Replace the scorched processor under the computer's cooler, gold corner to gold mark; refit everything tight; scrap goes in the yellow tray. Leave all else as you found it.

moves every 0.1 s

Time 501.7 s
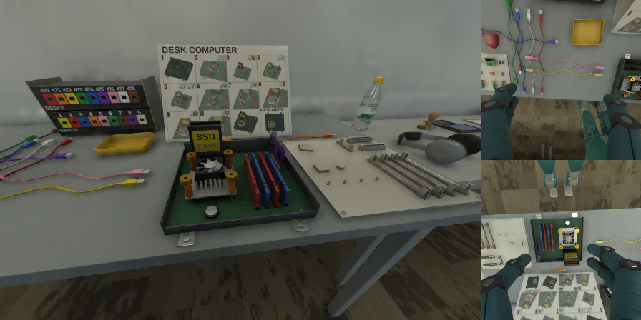C533 R495484302500600499401500486084t500446646i512546646m488546646e569437296 L395480314500600500599500514126t500575645i512426647m488426647e377445245 E492533

R485539513t500508500i500489500m500489500
R485538512t500509500i500495500m500495500
R486538512t500509500i500496500m500496500
R487539510501501500500t500509500
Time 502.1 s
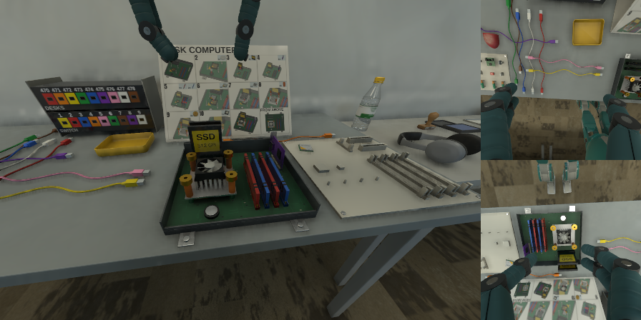C533 R489498306500600499401500486067t500455646i512539647m488539647e563446299 L395480314500600500599500514126t500575645i512426647m488426647e377445245 E492533

R490537508t500501500i500496500m500496500e492517503
R492533506t500513498i500487498m500487498e494517502
R495531505t500504500i500497500m500497500e496522502
R496532504t500502500i500503500m500503500
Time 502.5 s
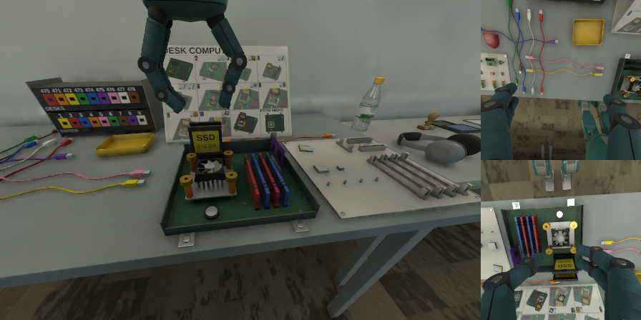C533 R486514309501600500401501487049t500465645i512530646m488530646e560455300 L395480314500600500599500514126t500575645i512426647m488426647e377445245 E492533

R497533503
R498531502
R499525501
R500518500
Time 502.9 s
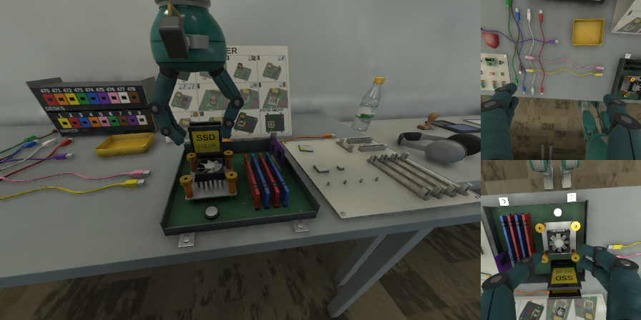C533 R485528310500600500401500487057t500463645i512536646m488536646e559463300 L395480314500600500599500514126t500575645i512426647m488426647e377445245 E492533

R500510500
hold
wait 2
R501505500
R502512500
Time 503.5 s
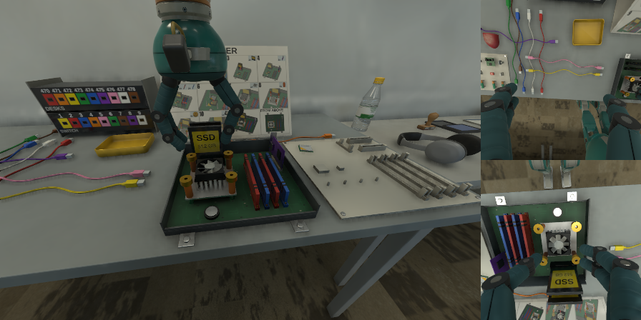C533 R485530310500600500401500487057t500463645i512536646m488536646e559465300 L395480314500600500599500514126t500575645i512426647m488426647e377445245 E492533

R503518499
R503521499
R502521500
R501518501
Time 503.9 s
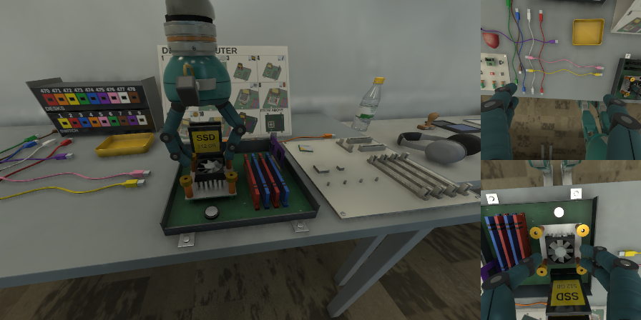C533 R486538310500600500401500487057t500463645i512536646m488536646e559470300 L395480314500600500599500514126t500575645i512426647m488426647e377445245 E492533

R500513500
R500510500t500504500i500496500m500496500
R500506500t500505500i500495500m500495500
Rt500505500
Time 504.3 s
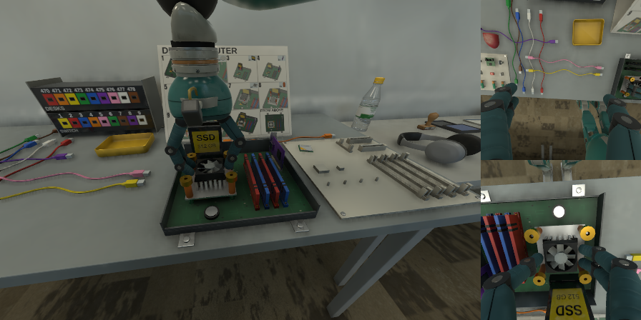C533 R486543310500600500401500487054t500464645i512535646m488535646e559473300 L395480314500600500599500514126t500575645i512426647m488426647e377445245 E492533

Rt500505500i500495500m500495500
Rt500500501i500496500m500496500
Rt500505499
Rt500518495i500488498m500488498
Rt500530489i500479494m500479494
Rt500532487i500476492m500476492
Rt500533487i500474492m500474492
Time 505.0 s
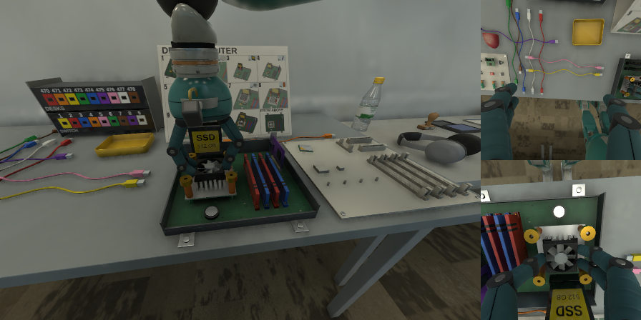C533 R486543310500600500401500487044t500470645i512530646m488530646e559473300 L395480314500600500599500514126t500575645i512426647m488426647e377445245 E492533

R500497500
R500494500
R500491500e500491501
R500488500
R500493499
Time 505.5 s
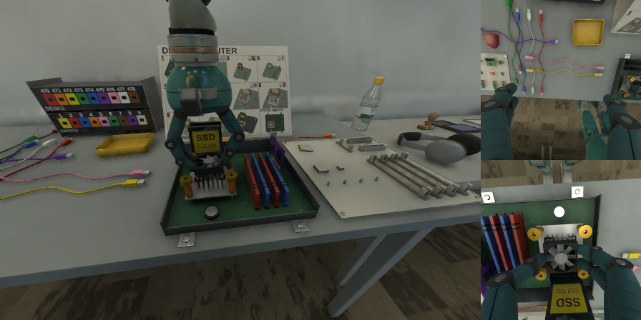C533 R486540310500600500401500487044t500470645i512530646m488530646e559470300 L395480314500600500599500514126t500575645i512426647m488426647e377445245 E492533

R500493500
R500488500
R503483500
R517483499
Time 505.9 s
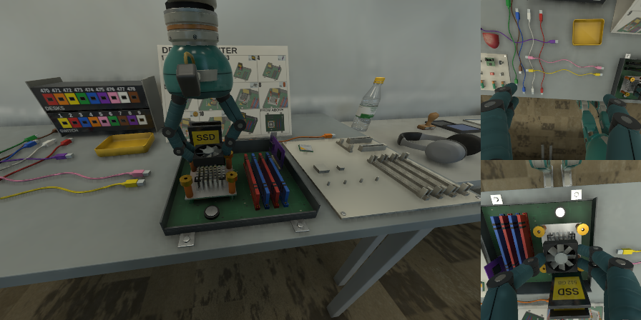C533 R487534310500600500401500487044t500470645i512530646m488530646e560467300 L395480314500600500599500514126t500575645i512426647m488426647e377445245 E492533

R533486498
R546492497
R553497497
R556500496e554493488
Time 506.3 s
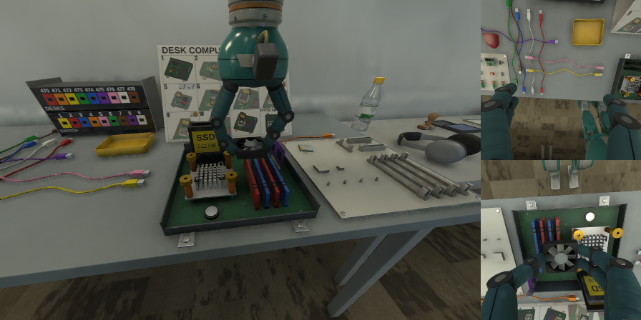C533 R505531309500600500401500487044t500470645i512530646m488530646e578465298 L395480314500600500599500514126t500575645i512426647m488426647e377445245 E492533

R555500496
R555500496
R555500497
R556500497
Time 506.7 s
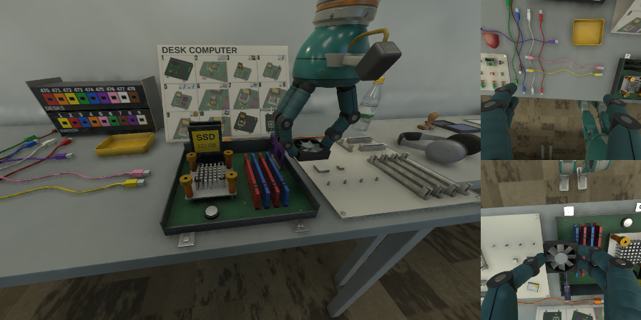C533 R531531307500600500401500487044t500470645i512530646m488530646e601462290 L395480314500600500599500514126t500575645i512426647m488426647e377445245 E492533

R556500497
R555500496
R555500496e538486463
R556501497e535484461
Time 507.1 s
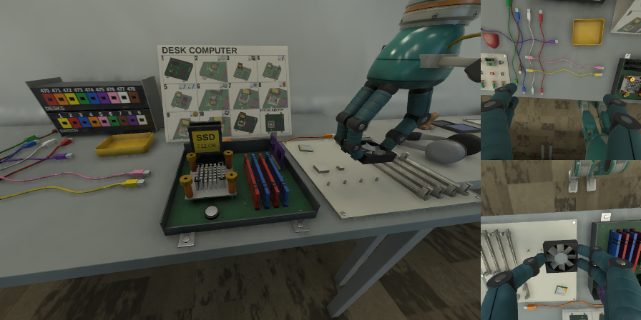C533 R555531305500600500401500487044t500470645i512530646m488530646e619458275 L395480314500600500599500514126t500575645i512426647m488426647e377445245 E492533

R554504497
R546516497
R535526498
R521537499
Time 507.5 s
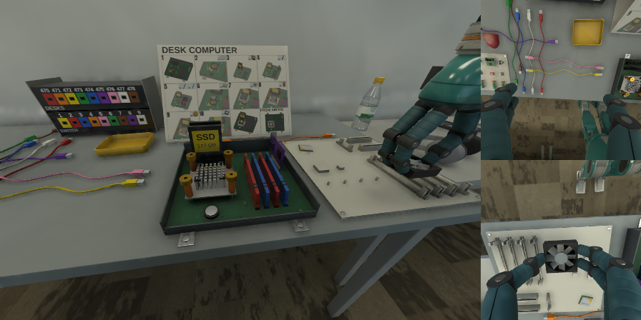C533 R573539304500600500401500487044t500470645i512530646m488530646e629455262 L395480314500600500599500514126t500575645i512426647m488426647e377445245 E492533

R508540500
R501534500
R499524501
R499515500
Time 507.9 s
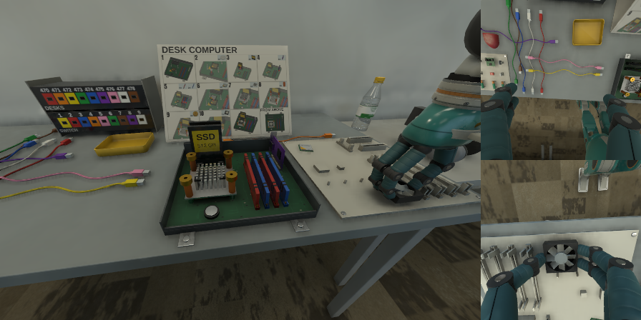C533 R574552304500600500401500487044t500470645i512530646m488530646e629461264 L395480314500600500599500514126t500575645i512426647m488426647e377445245 E492533

R500510500
R500505500
R500502500
hold
hold
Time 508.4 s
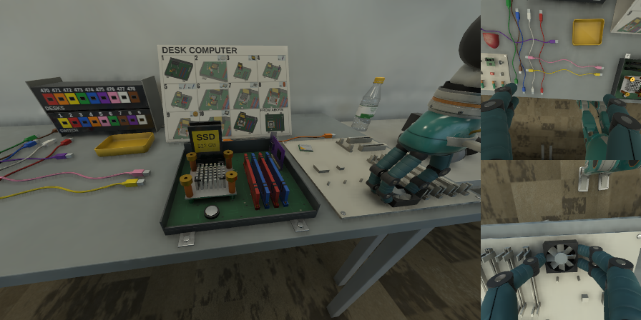C533 R574554304500600500401500487044t500470645i512530646m488530646e629462264 L395480314500600500599500514126t500575645i512426647m488426647e377445245 E492533

Rt500524492i500480495m500480495
R500501500t500509498i500493499m500493499
Rt500499500i500501500m500501500
Rt500498500i500502500m500502500
R500500500t500497500i500503500m500503500
Rt500497500i500504500m500504500
Rt500495500i500504500m500504500
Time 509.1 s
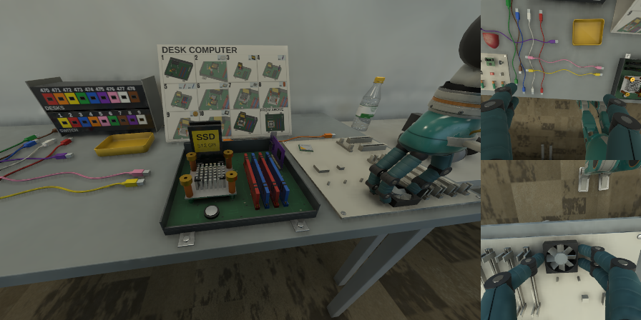C533 R574554304500600500401500487051t500466645i512534646m488534646e629462264 L395480314500600500599500514126t500575645i512426647m488426647e377445245 E492533

R500498500
R500491500
R500482500
R500471500
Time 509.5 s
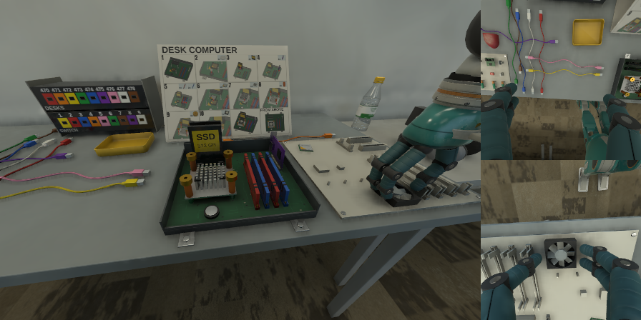C533 R574550304500600500401500487058t500462645i512537646m488537646e629460263 L395480314500600500599500514126t500575645i512426647m488426647e377445245 E492533

R498464499t500504500i500496500m500496500
R491464500t500512500i500488500m500488500
R483472499499502500500e493489507
R475482499500518500500t500511500i500488500m500488500
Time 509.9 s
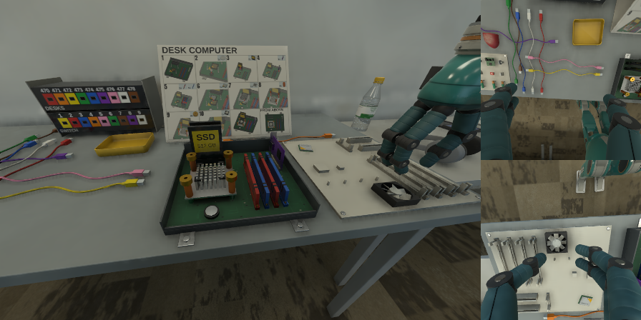C533 R570536304500600500401500488040t500471645i512528646m488528646e629455263 L395480314500600500599500514126t500575645i512426647m488426647e377445245 E492533

R469492499500535500500t500503500i500497500m500497500
R460499497500543501500t500513496i500490497m500490497
R451499498500545501500t500502500i500499500m500499500
R446500498500546501500t500510497i500492498m500492498
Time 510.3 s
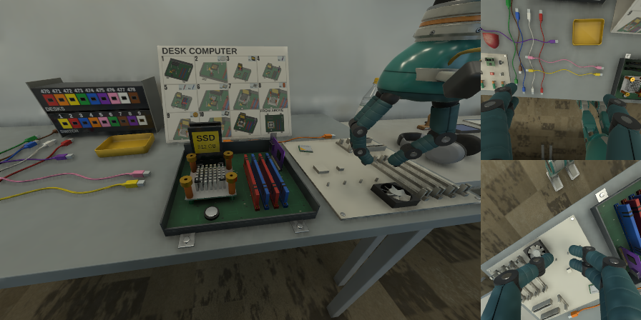C533 R554534303500600500410500544022t500481643i512520645m488520645e620459274 L395481314500600500599500514126t500575645i512426647m488426647e377445245 E492533

R445500498500548501500t500498502i500500501m500500501e462512537
R445500497500548501500t500506499i500495499m500495499e458510535
R445500497500548501500t500496502i500503501m500503501e455510531
R445499497501548500500i500502501m500502501
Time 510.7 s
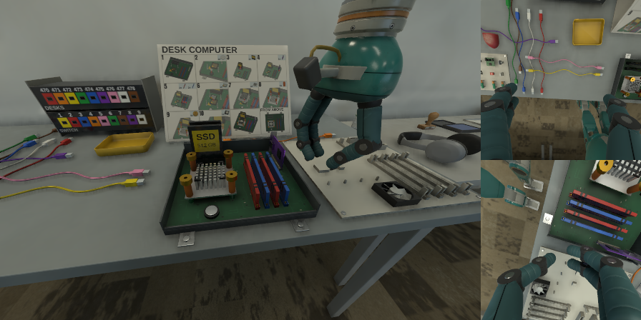C533 R530533302500600500460500592017t500484644i512517645m488517645e603463289 L395480314500600500599500514126t500575645i512426647m488426647e377445245 E492533

R445500497500548501500
R445502497500548501500
R445500497500548501500
R445500496500548501500e446505512
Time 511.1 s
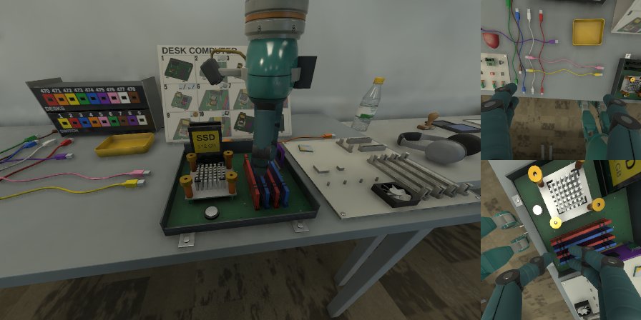C533 R506534300500600500529500596023t500479645i512519646m488519646e580468298 L395480314500600500599500514126t500575645i512426647m488426647e377445245 E492533

R447499497501547501500
R453500498501547501500
R460501498500545501500
R466504498500532501500
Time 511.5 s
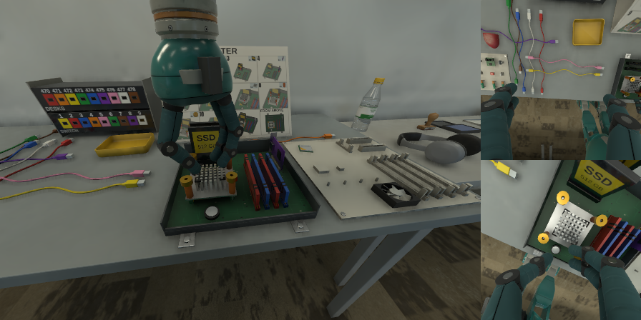C533 R486534300500600500583500556023t500479645i512519646m488520646e560470300 L395481314500600500599500514126t500575645i512426647m488426647e377445245 E492533

R472506498500518500500
R483512499501508500500
R494516500
R499516501
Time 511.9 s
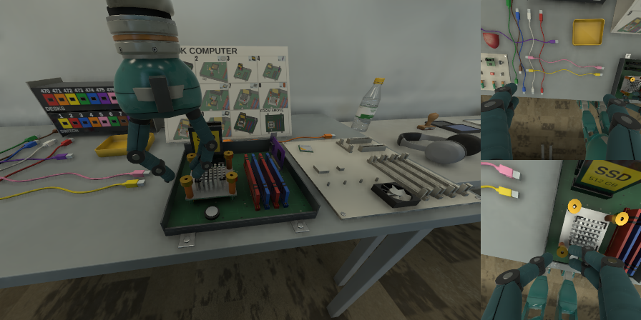C533 R478539299501600500591499541023t500479645i512519646m488520646e552474299 L395480314500600500599500514126t500575645i512426647m488426647e378445245 E492533

R500512500
hold
R500502500
hold
